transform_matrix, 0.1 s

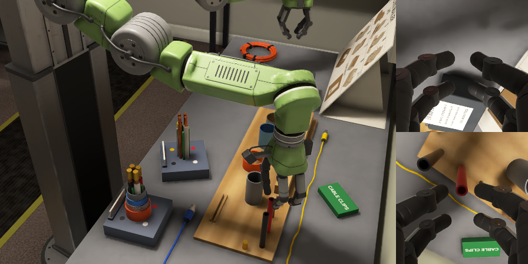R 628 -90 921, 0 0 -100, -76 65 0, 26, tips 18 -21 147, 18 21 147, -18 21 146, -18 -20 146. L 354 575 957, 0 -1 -100, 82 58 0, 15, tips 18 16 147, 18 -15 147, -18 -15 147, -18 15 147. Base. Camera 871 -772 1626, -44 66 -61, 83 55 0
right matrix: -0.646 -0.763 -0.001 0.628 -0.763 0.646 -0.001 -0.090 0.002 0.000 -1.000 0.921; gripper: 0.026; thumb: 0.018 -0.021 0.147; index: 0.018 0.021 0.147; middle: -0.018 0.021 0.146; ring: -0.018 -0.020 0.146
left matrix: -0.576 0.818 0.002 0.354 0.818 0.576 -0.008 0.575 -0.008 -0.003 -1.000 0.957; gripper: 0.015; thumb: 0.018 0.016 0.147; index: 0.018 -0.015 0.147; middle: -0.018 -0.015 0.147; ring: -0.018 0.015 0.147
base: 0.000 0.000 0.000

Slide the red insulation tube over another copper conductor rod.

right matrix: -0.646 -0.763 0.001 0.628 -0.763 0.646 -0.001 -0.090 0.000 -0.002 -1.000 0.914
left matrix: -0.576 0.818 0.002 0.354 0.818 0.576 -0.009 0.575 -0.008 -0.003 -1.000 0.957; thumb: 0.018 0.016 0.146; index: 0.018 -0.016 0.147; middle: -0.018 -0.016 0.147; ring: -0.018 0.016 0.147
